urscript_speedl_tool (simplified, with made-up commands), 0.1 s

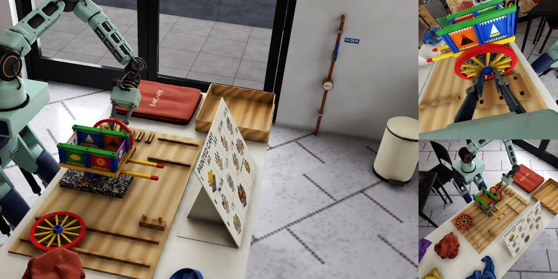R -273 976 1404, -17 55 -82, -98 0 20, 25. Base. Camera 1070, 4 57 82, 100 -7 0

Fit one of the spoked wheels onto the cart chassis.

speedl(in_tool([-0.008, 0.000, 0.010, 0.00, 0.00, 0.00]), a=5)
rq_move(230)
set_base([0.000, 0.000, 0.00])
